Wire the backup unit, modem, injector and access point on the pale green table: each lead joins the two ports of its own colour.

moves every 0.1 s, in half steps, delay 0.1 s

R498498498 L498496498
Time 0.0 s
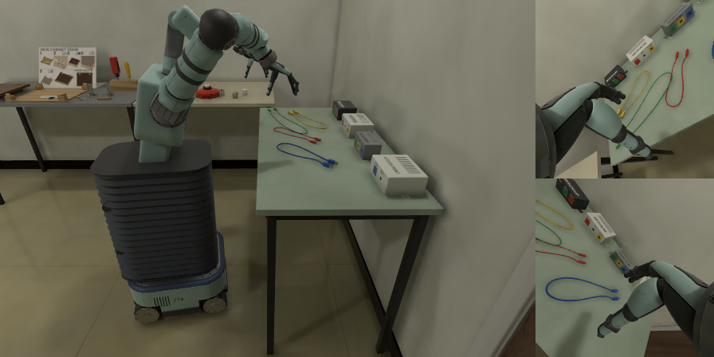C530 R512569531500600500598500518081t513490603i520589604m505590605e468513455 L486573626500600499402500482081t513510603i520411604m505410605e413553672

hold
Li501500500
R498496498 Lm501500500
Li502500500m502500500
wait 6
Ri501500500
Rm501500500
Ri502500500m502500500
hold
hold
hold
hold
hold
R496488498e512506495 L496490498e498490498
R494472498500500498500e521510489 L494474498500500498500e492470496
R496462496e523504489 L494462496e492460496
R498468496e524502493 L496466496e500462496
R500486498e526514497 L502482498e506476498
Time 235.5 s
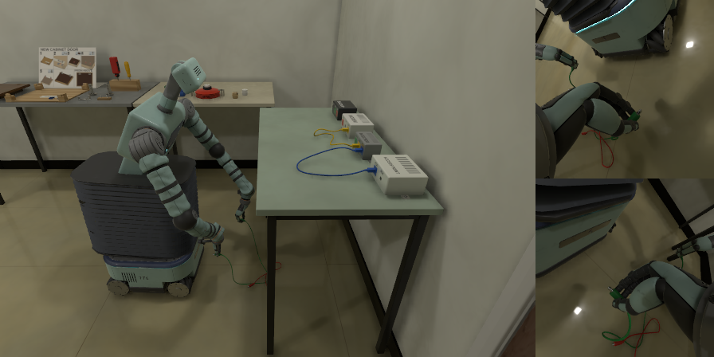C530 R434784549500598479499521598008t512529604i520549605m505549605e418681490 L461782620515597521555474579008t513474605i520453605m505454605e426679647

R498496496500504498500 L506494492500504500500 B499496510
R500496498500504498500 L506494494 B499497508
R500496498 L506496496 B499497506
R498496498500502500500 L504496496500502500500 B499498505
hold
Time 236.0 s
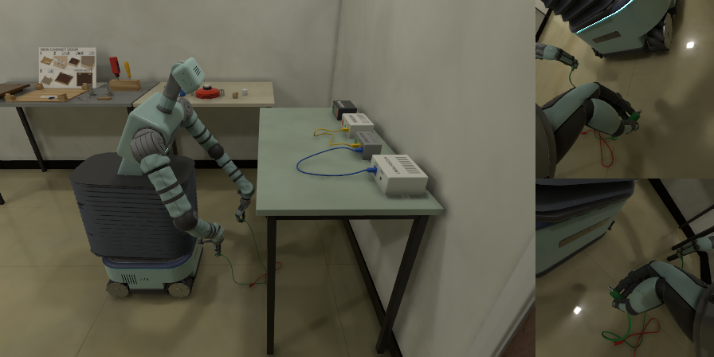C530 R434784549501598479499521598008t512529604i520549605m505549605e419682489 L461782620514597521555474580008t513474605i520453605m505454605e425679643

hold
hold
R498496498 L494496496
R496496498 L487496491500498500500
R494498498498500500500 L479496483500494500500
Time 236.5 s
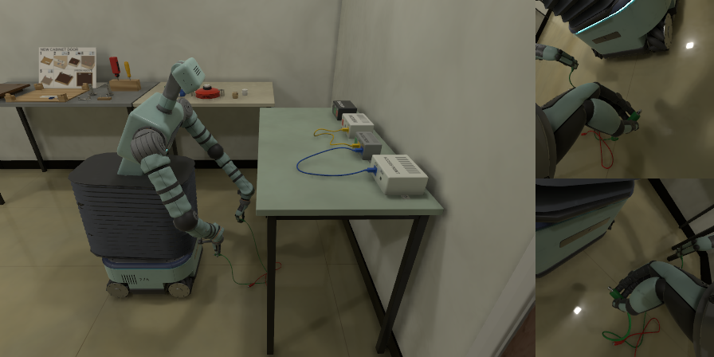C530 R434784548501598479499521598008t512529604i520549605m505549605e419682489 L460783619514597521555474579008t513474605i520453605m505454605e425679643

R494498498 L473496475500492500500
R496496498 L466498470500492500500
R496496496t502511497m500493497 L462498468500492500500
R492498494498500500500 L462498468500490498500
R490498495 L462500468500490498500
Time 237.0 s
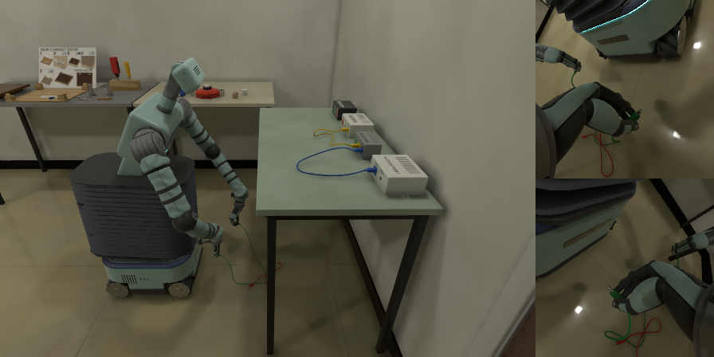C530 R433784548501598478499522598008t512529605i520549605m506548605e418682488 L452783612513597523549474583008t513474605i520453605m505454605e420681647

R492498494498502500500 L460500466498492500500
R492500494496502500500 L462498466498492500500
R490500495 L462498466500490500500
R490498495498500500500 L462500466500490500500
R492496496 L462500466500492500500
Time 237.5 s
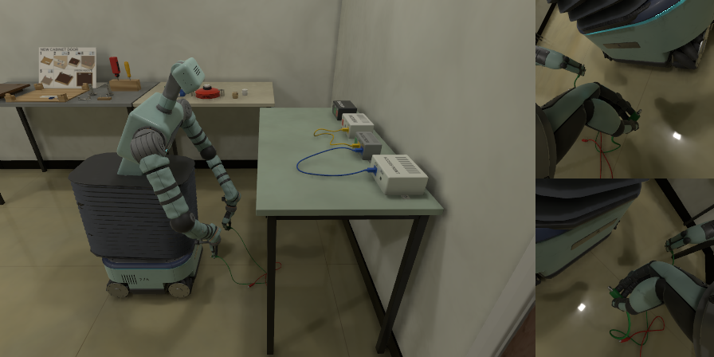C530 R430785546500597476500524597008t513529605i520550606m506548605e416683488 L441784602511597523541474587008t513474605i520453605m505454605e414683648

R494496496 L462500468500492500500
R496498496498500500500 L464498470500490500500
R496498498 L468498474498492500500
R496498498 L479498481
R496498498 L485498489500498500500
